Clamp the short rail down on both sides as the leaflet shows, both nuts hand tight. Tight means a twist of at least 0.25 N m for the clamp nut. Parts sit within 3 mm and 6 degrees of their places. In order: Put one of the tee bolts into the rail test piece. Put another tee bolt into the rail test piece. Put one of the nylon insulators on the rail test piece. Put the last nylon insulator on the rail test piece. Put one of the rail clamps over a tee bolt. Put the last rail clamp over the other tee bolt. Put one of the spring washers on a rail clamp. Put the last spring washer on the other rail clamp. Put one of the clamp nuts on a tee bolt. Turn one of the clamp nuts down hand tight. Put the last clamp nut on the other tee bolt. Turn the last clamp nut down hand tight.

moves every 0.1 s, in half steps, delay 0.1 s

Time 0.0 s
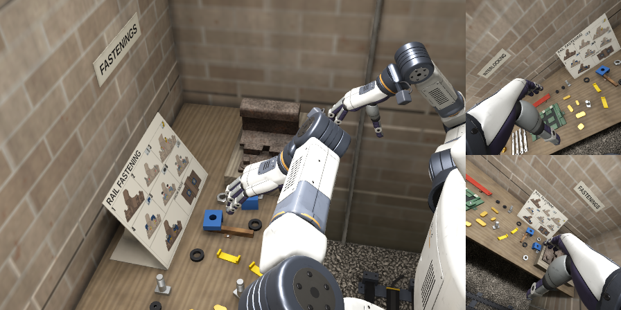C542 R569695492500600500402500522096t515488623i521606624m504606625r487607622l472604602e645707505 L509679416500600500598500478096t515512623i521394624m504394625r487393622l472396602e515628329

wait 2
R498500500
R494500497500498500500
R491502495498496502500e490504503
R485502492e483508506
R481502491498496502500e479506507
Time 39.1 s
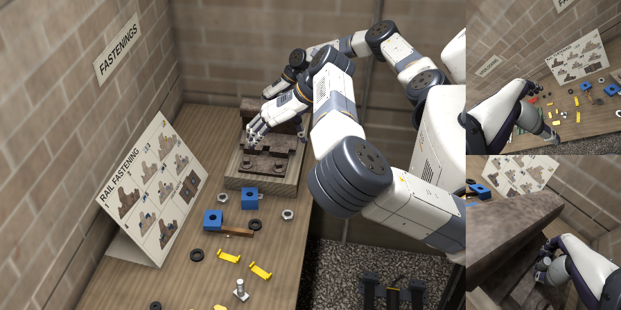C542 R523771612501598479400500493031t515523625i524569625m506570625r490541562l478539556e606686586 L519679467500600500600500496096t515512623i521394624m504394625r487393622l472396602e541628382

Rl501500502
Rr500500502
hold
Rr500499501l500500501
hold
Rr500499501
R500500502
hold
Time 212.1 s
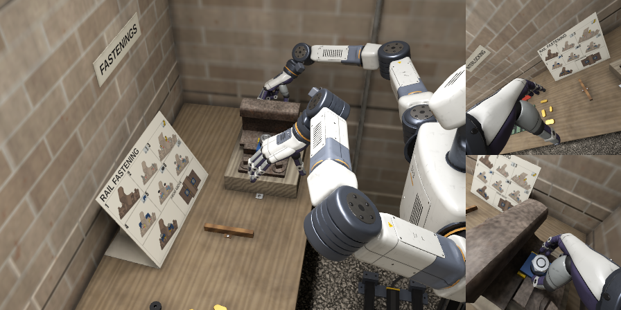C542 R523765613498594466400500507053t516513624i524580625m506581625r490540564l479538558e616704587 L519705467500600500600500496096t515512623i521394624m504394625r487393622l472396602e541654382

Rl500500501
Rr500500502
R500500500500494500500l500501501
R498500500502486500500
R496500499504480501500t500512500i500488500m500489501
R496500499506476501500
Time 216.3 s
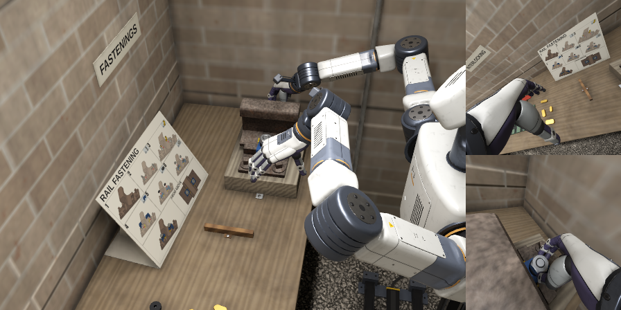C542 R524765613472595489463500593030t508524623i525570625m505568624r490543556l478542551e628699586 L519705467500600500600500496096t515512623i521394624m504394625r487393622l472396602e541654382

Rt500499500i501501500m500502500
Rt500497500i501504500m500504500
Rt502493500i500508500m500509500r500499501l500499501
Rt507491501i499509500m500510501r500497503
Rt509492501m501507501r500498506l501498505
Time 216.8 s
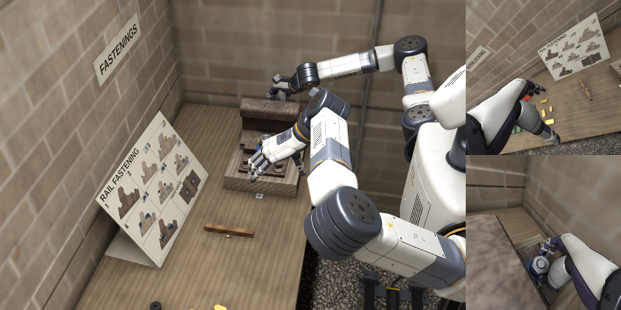C542 R524765613471595489463499593041t507518623i525574626m505573625r490542556l478542551e627699586 L519705467500600500600500496096t515512623i521394624m504394625r487393622l472396602e541654382

Rt506497501r500499504l501499503
Rt502501500r500500503l501499506
Rr500500502
Rr500500502l500499504
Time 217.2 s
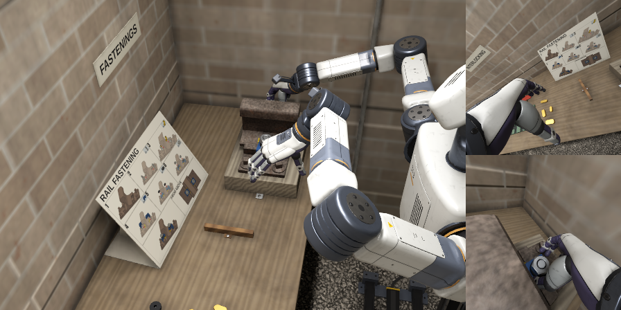C542 R524765613471595489464499593054t515511625i524580626m506580626r490540561l479540555e627699586 L519705467500600500600500496096t515512623i521394624m504394625r487393622l472396602e541654382

Rr500500502
Rr500500502
Rr500500502
hold
Rt500497500i499503500m500504500r500500501
R502486498500498500500t500491500i499509500m500509500
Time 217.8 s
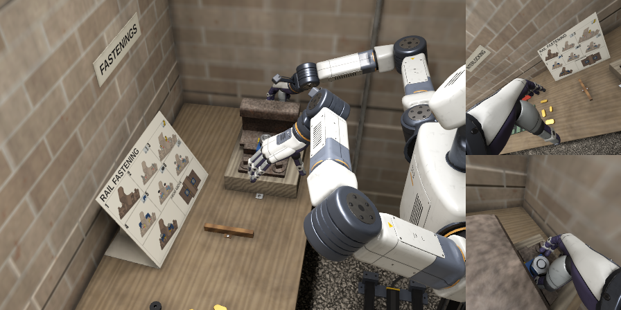C542 R524765613471595489464499593052t515513624i524580626m506580626r490540565l478539560e627699586 L519705467500600500600500496096t515512623i521394624m504394625r487393622l472396602e540654382

R504464499500494498500
R512434498501482494500i500505500e527496496
R519412497503470490500e533500495
R529398494508458489500m500501500
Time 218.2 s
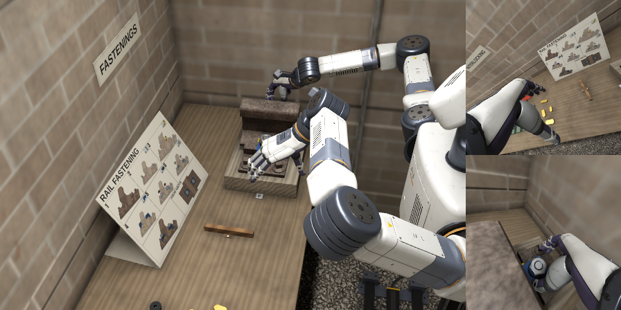C542 R525758613474596488458500591069t515505624i523589626m506588626r490540566l478539560e630699586 L519705467500600500600500496096t515512623i521394624m504394625r487393622l472396602e541654382

R533396493510450487500
R533404493510448487500
R529420492510454489500
R523442495507464493500
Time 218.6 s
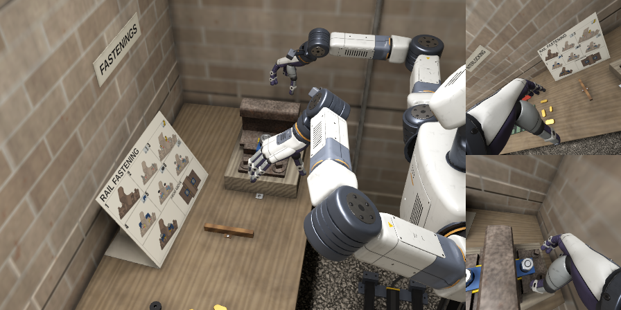C542 R532737611486598488432500573070t515504624i523589626m506589626r490540566l478539560e637698584 L519705467500600500600500496096t515512623i521394624m504394625r487393622l472396602e540654382

R517458496505474495500
R510478499505484497500
R504492501
R500500500
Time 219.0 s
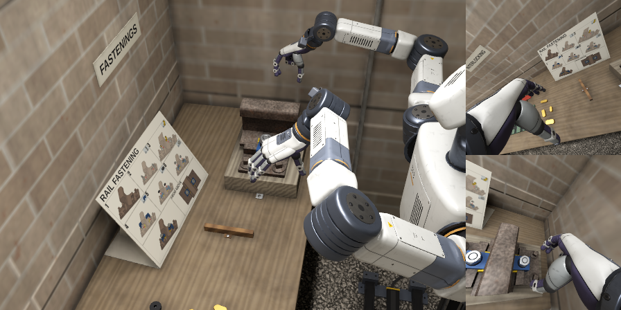C542 R536728610493599490418500558070t515504624i523589626m506589626r490540566l478539560e638698584 L519705467500600500600500496096t515512623i521394624m504394625r487393622l472396602e540654382

hold
hold
R500500500
hold
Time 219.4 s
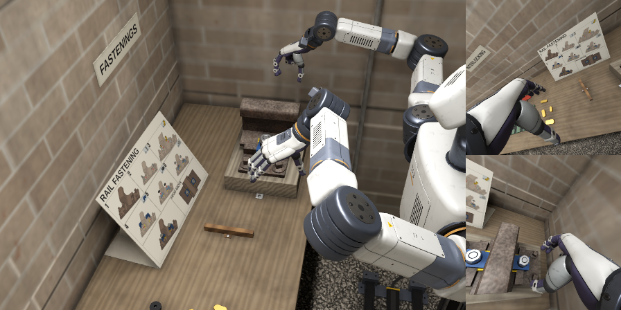C542 R536728610493599490418500557070t515504624i523589626m506589626r490540566l478539560e639698584 L519705467500600500600500496096t515512623i521394624m504394625r487393622l472396602e540654382

hold
hold
hold
hold
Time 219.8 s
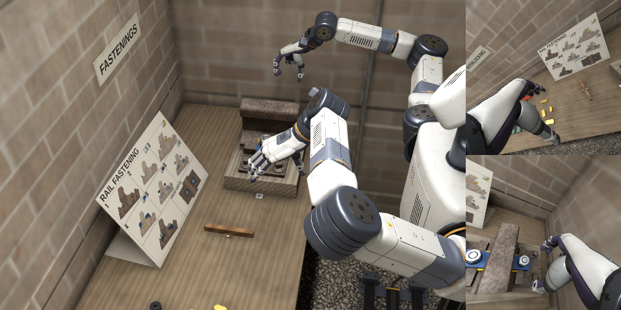C542 R536728610493599490418500557070t515504624i523589626m506589626r490540566l478539560e639698584 L519705467500600500600500496096t515512623i521394624m504394625r487393622l472396602e540654382

done
